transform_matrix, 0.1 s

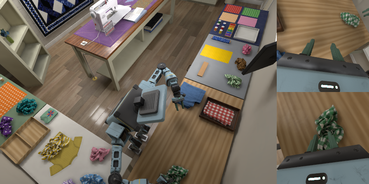R 562 -323 138, 17 59 -79, 96 -29 -1, 33. L 417 273 207, 54 -54 -65, -57 -80 19, 55. Base. Camera 510 -504 1576, -33 46 -82, 87 49 -8
right matrix: 0.234 0.956 0.175 0.562 0.750 -0.292 0.593 -0.323 0.618 -0.008 -0.786 0.138; gripper: 0.033
left matrix: 0.624 -0.566 0.538 0.417 -0.264 -0.801 -0.537 0.273 0.735 0.193 -0.650 0.207; gripper: 0.055
base: 0.000 0.000 0.000

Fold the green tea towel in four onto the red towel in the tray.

right matrix: 0.352 0.922 0.160 0.558 0.687 -0.371 0.626 -0.320 0.636 -0.110 -0.764 0.128
